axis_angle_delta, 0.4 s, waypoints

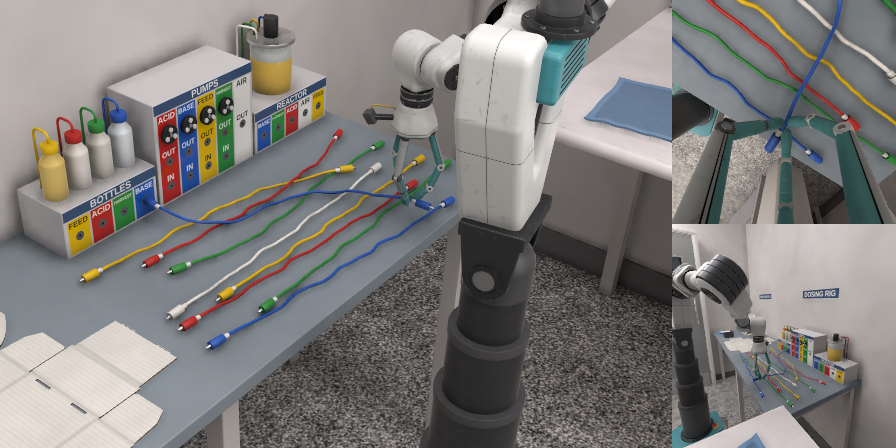R 285 -364 831, 0 0 -100, -8 -100 0, 7, tips 0 -7 200, 9 7 200, -8 9 198. Base. Camera -275 1092 1795, 37 -75 -55, -89 -46 3

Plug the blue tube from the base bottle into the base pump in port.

position: 1.1 -3.4 1.7; rotation: 0.01 0.00 1.00 29.1; gripper: 0.0; thumb: 0.0 0.9 -0.3; index: -1.0 -0.7 -0.4; middle: 0.3 -0.6 -0.2
